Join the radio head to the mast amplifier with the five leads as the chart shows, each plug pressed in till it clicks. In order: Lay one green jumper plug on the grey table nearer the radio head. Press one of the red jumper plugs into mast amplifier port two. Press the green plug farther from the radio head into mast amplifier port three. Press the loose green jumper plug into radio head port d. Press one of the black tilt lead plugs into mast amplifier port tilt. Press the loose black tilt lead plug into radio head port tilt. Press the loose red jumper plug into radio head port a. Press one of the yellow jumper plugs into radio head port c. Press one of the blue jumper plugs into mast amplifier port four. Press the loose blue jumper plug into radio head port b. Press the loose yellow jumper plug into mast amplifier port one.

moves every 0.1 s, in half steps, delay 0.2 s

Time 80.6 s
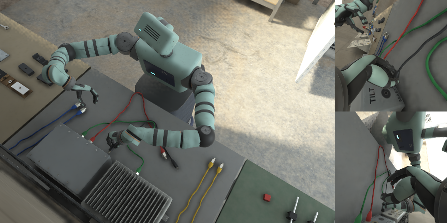C558 R430747412522585453591499542034t513516604i520563606m505563605e392740485 L461772370482596476580500440010t513473604i520450605m504451605e558726365

L494498490
L495496493
L497496493
L496496491
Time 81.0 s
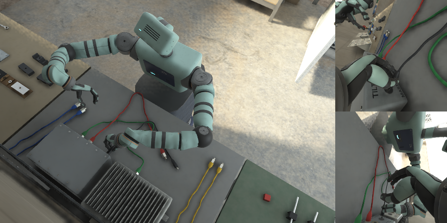C558 R430747412522585453591499542034t513516604i520563606m505563605e392740485 L459772366482596477580500440010t513473604i520450605m504451605e556727365

L496498491
L497498493
hold
L500498496
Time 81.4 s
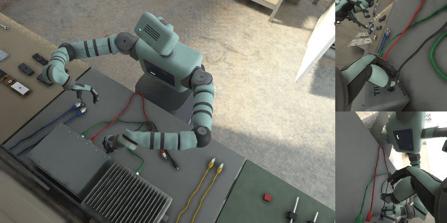C558 R430747412522585453591499542034t513516604i520563606m505563605e392740485 L458772365482596477580500439010t513473604i520450605m504451605e555727365

hold
hold
Lt499482494
hold
